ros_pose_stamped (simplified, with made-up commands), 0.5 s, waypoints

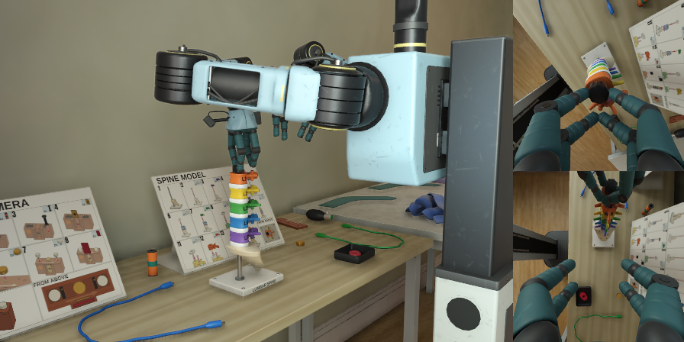R 424 -104 371, -1 34 -94, 100 2 0, 61, tips 19 -39 131, 19 38 131, -19 38 131, -19 -39 131. L 439 63 308, -4 -7 -100, 86 -50 0, 22, tips 19 19 131, 19 -19 131, -19 -6 127, -19 7 127. Base. Camera -386 934 466, 66 -73 -15, -74 -67 -1
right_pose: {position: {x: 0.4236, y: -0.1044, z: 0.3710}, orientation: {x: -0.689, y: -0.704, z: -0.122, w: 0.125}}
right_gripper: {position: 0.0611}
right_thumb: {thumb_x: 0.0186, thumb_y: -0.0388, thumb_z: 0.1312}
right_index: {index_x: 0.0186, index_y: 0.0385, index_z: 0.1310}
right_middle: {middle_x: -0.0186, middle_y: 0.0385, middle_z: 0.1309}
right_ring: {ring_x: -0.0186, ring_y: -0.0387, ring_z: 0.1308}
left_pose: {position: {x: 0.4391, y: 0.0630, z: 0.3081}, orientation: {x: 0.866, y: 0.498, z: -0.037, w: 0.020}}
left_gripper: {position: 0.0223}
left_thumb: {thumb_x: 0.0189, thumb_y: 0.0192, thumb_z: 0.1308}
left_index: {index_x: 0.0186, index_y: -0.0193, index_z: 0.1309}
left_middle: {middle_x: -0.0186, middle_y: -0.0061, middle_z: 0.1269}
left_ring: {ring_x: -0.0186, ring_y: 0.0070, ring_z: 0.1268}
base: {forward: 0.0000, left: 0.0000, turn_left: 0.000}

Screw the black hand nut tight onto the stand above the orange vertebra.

right_pose: {position: {x: 0.4235, y: -0.1044, z: 0.3711}, orientation: {x: -0.689, y: -0.704, z: -0.121, w: 0.124}}
right_gripper: {position: 0.0614}
right_thumb: {thumb_x: 0.0186, thumb_y: -0.0392, thumb_z: 0.1311}
right_index: {index_x: 0.0186, index_y: 0.0386, index_z: 0.1308}
right_middle: {middle_x: -0.0186, middle_y: 0.0381, middle_z: 0.1312}
right_ring: {ring_x: -0.0186, ring_y: -0.0385, ring_z: 0.1307}
left_pose: {position: {x: 0.4304, y: 0.0828, z: 0.3078}, orientation: {x: 0.994, y: -0.099, z: -0.045, w: -0.006}}
left_gripper: {position: 0.0073}
left_thumb: {thumb_x: 0.0188, thumb_y: 0.0089, thumb_z: 0.1268}
left_index: {index_x: 0.0186, index_y: -0.0045, index_z: 0.1247}
left_middle: {middle_x: -0.0186, middle_y: -0.0032, middle_z: 0.1254}
left_ring: {ring_x: -0.0186, ring_y: 0.0045, ring_z: 0.1249}
base: {forward: -0.0002, left: -0.0001, turn_left: 0.000}
